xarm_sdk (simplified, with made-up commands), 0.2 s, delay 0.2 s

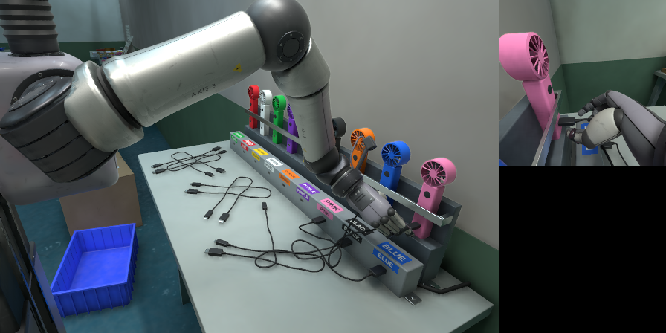R 578 -301 923, 69 -37 -62, -47 -88 0, 16, tips 13 19 104, 13 59 105, 6 37 61, -8 34 55. Base. Camera 89 -568 1269, 45 78 -43, 87 -49 1
arm.set_servo_cartesian([577.9, -300.7, 922.7, -179.9, -51.8, -28.2])
arm.set_gripper_position(168)
arm.move_thumb(12.8, 19.4, 104.2)
arm.move_index(12.9, 59.2, 105.1)
arm.move_middle(5.5, 36.5, 61.1)
arm.move_ring(-8.2, 34.0, 55.2)
base.move(0.0, 0.0, 0.0)

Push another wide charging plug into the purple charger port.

arm.set_servo_cartesian([523.9, -291.5, 942.6, -179.8, -51.9, -28.3])
arm.set_gripper_position(198)
arm.move_thumb(12.8, 17.3, 104.2)
arm.move_index(12.9, 61.2, 105.1)
arm.move_middle(4.7, 37.0, 62.0)
arm.move_ring(-8.2, 34.2, 55.5)
base.move(-0.2, 0.0, 0.0)
